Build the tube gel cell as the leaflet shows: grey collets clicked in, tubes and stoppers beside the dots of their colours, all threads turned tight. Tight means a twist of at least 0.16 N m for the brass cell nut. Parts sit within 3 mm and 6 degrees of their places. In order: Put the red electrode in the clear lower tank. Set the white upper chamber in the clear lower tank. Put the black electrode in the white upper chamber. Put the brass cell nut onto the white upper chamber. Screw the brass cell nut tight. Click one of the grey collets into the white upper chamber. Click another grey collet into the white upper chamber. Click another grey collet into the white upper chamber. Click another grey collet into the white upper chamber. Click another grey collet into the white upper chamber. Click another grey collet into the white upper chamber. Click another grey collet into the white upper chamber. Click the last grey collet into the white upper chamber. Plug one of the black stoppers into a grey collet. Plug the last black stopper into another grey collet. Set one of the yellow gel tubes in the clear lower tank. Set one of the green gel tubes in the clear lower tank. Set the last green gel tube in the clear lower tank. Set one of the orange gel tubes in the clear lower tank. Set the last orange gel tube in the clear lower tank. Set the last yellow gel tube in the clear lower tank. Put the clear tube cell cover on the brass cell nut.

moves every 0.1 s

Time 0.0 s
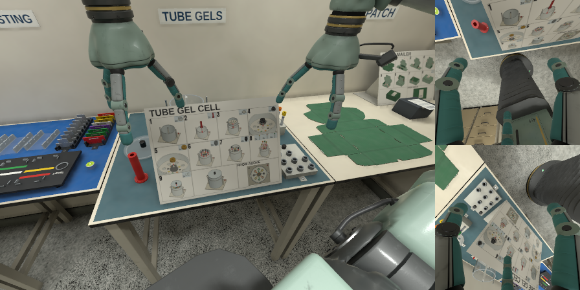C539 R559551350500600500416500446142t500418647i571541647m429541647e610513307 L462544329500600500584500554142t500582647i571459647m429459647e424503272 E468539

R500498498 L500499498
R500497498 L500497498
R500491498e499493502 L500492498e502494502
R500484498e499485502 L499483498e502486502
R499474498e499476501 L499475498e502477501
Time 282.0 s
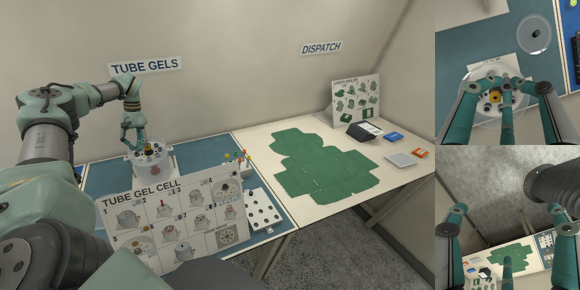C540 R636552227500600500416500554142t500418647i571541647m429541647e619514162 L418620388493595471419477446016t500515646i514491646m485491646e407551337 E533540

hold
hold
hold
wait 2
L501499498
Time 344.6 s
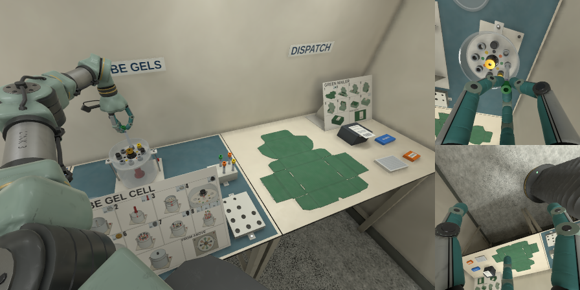C540 R636551227500600500416500554142t500418647i571541647m429541647e619514162 L401608404500600500410500544012t500512646i513493646m488492646e402547334 E533540

hold
hold
Li486505493m514509492
hold
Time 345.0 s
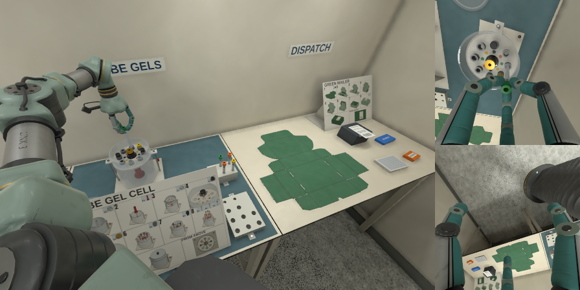C540 R636551227500600500416500554142t500418647i571541647m429541647e619514162 L401609404501600500410501544012t500512646i514494646m488492646e402547334 E533540

hold
L500503499
L500510499
L500523499
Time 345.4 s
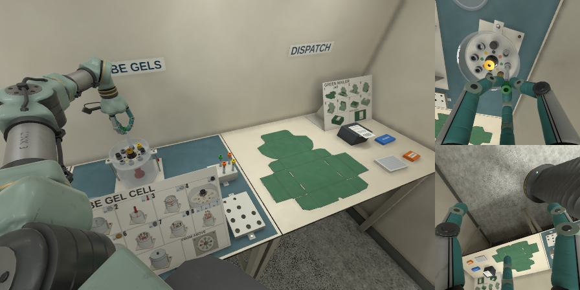C540 R636551227500600500416500554142t500418647i571541647m429541647e619514162 L401611405500600500410500544012t500512646i513493646m488492646e402548334 E533540

L500533499
L500538499
L500536500
L500529499
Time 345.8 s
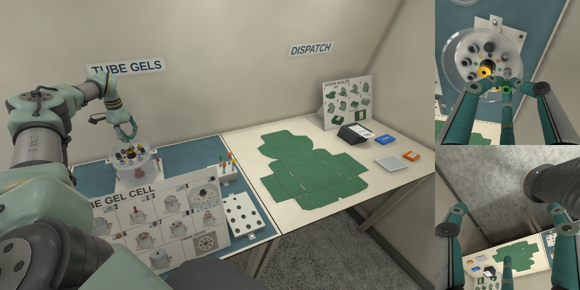C540 R636551227500600500416500554142t500418647i571541647m429541647e619514162 L401623405500600500410500544012t500512646i513493646m488492646e403553335 E533540

L500521499
L500513499
L500508499
L500504498
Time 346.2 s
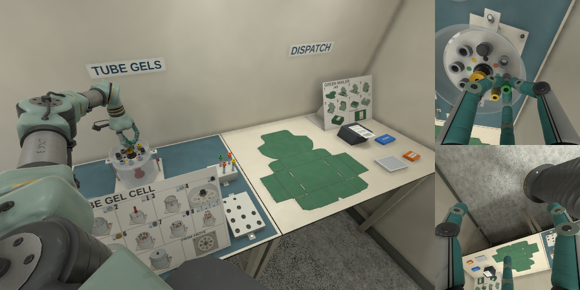C540 R636551227500600500416500554142t500418647i571541647m429541647e619514162 L401629405500600500410500543012t500512646i513493646m488492646e404556336 E533540

hold
hold
hold
Lt500493497i489504495m510507494
